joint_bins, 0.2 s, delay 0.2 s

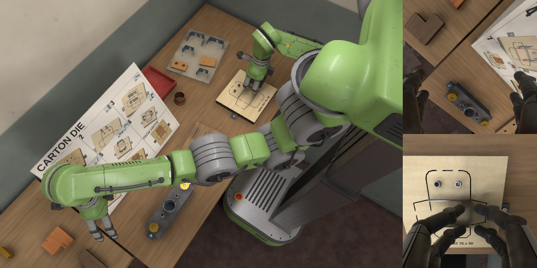R joints -27 -59 77 88 129 136 -116, 300 -87 47, 0 -1 -100, 2 -100 1, 12, tips 19 -14 146, 18 14 146, -18 14 146, -18 -14 147. L joints 50 10 78 22 124 142 -150, 402 581 164, 0 0 -100, 71 -71 0, 126, tips 18 74 147, 18 -74 147, -18 -74 147, -18 74 147. Torso joints 796. Base. Camera 95 561 979, 25 -35 -90, -82 -57 0

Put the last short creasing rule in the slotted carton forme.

108 157 121 113 119 140 173 26 128 128 128 128 128 128 128 128 128 128 128 128 128 128 128 128 128 128 128 255 128 128 128 128 128 128 128 128 128 128 128 128 128 128 128 128
